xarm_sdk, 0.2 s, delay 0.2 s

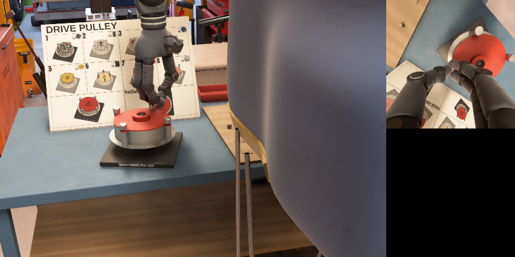R 643 173 120, 0 -1 -100, -49 87 -1, 0, tips 0 -8 175, 15 5 176, -15 10 178. Camera -428 410 534, 87 -26 -42, -30 -95 -2
arm.set_servo_cartesian([643.1, 173.4, 119.7, -179.6, -0.4, -150.9])
arm.set_gripper_position(0)
arm.move_thumb(0.0, -8.4, 174.8)
arm.move_index(15.2, 5.4, 176.2)
arm.move_middle(-15.2, 9.9, 177.9)

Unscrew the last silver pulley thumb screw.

arm.set_servo_cartesian([646.0, 170.9, 117.7, -180.0, -0.5, -103.6])
arm.move_thumb(0.0, -0.4, 170.8)
arm.move_index(15.2, 1.2, 174.2)
arm.move_middle(-15.2, 1.8, 173.8)
